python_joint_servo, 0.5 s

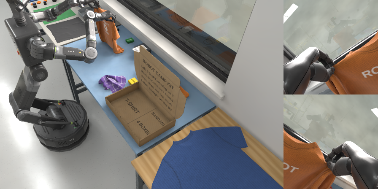R joints 68 22 -51 98 11 -79 52, 636 -88 362, 56 0 -83, 83 0 56, 0, tips 15 48 121, 24 56 125, 3 56 125, -12 51 122, -28 53 109. L joints 63 32 -43 102 17 -74 45, 634 173 362, 56 0 -83, -83 0 -56, 0, tips 17 -48 121, 21 -61 126, 4 -56 124, -12 -52 122, -28 -54 109. Torso joints 341. Base. Camera -168 -1655 1385, 39 56 -74, 82 -57 1
right.servo_j([1.195, 0.381, -0.893, 1.714, 0.195, -1.381, 0.901])
right.gripper.move(0.000)
right.move_thumb(0.015, 0.048, 0.121)
right.move_index(0.024, 0.056, 0.125)
right.move_middle(0.003, 0.056, 0.125)
right.move_ring(-0.012, 0.051, 0.122)
right.move_little(-0.028, 0.053, 0.109)
left.servo_j([1.106, 0.557, -0.749, 1.786, 0.300, -1.294, 0.784])
left.gripper.move(0.000)
left.move_thumb(0.017, -0.048, 0.121)
left.move_index(0.021, -0.061, 0.126)
left.move_middle(0.004, -0.056, 0.124)
left.move_ring(-0.012, -0.052, 0.122)
left.move_little(-0.028, -0.054, 0.109)
torso.move(0.341)
base.move(0.000, 0.000, 0.000)

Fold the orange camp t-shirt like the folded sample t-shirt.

right.servo_j([1.068, 0.440, -0.917, 1.913, 0.127, -1.462, 0.969])
right.move_thumb(0.019, 0.071, 0.109)
right.move_index(0.020, 0.039, 0.118)
right.move_middle(0.004, 0.048, 0.121)
left.servo_j([0.972, 0.642, -0.772, 1.984, 0.241, -1.340, 0.885])
left.move_thumb(0.020, -0.070, 0.109)
left.move_index(0.020, -0.040, 0.118)
left.move_middle(0.005, -0.048, 0.121)
torso.move(0.340)
